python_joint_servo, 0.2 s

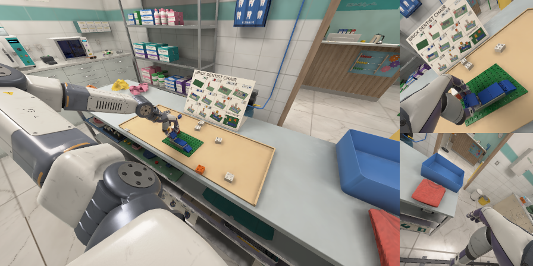R joints -50 79 98 115 94 -100 15, 351 -486 308, 0 0 -100, 100 0 0, 96, tips 15 -12 123, 21 106 124, 4 106 125, -13 107 122, -28 104 102. L joints 48 124 -75 116 95 -24 14, 328 583 74, 2 -4 -100, -96 -27 -1, 26, tips 15 -26 124, 24 -66 126, 6 -67 125, -10 -43 56, -22 -42 51. Torso joints 655. Base. Head 52 39. Camera 103 67 518, 48 61 -63, 78 -62 0
right.servo_j([-0.874, 1.385, 1.715, 2.011, 1.647, -1.750, 0.261])
right.gripper.move(0.096)
right.move_thumb(0.015, -0.012, 0.123)
right.move_index(0.021, 0.106, 0.124)
right.move_middle(0.004, 0.106, 0.125)
right.move_ring(-0.013, 0.107, 0.122)
right.move_little(-0.028, 0.104, 0.102)
left.servo_j([0.841, 2.171, -1.317, 2.030, 1.663, -0.424, 0.240])
left.gripper.move(0.026)
left.move_thumb(0.015, -0.026, 0.124)
left.move_index(0.024, -0.066, 0.126)
left.move_middle(0.006, -0.067, 0.125)
left.move_ring(-0.010, -0.043, 0.056)
left.move_little(-0.022, -0.042, 0.051)
torso.move(0.655)
base.move(0.000, 0.000, 0.000)
head.move(0.901, 0.682)

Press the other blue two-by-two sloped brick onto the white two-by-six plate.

right.servo_j([-0.874, 1.385, 1.716, 2.012, 1.647, -1.750, 0.262])
left.servo_j([0.839, 2.170, -1.316, 2.030, 1.661, -0.425, 0.243])
left.gripper.move(0.011)
left.move_thumb(0.018, -0.054, 0.114)
left.move_index(0.022, -0.050, 0.120)
left.move_middle(0.005, -0.053, 0.120)
left.move_ring(-0.010, -0.044, 0.056)
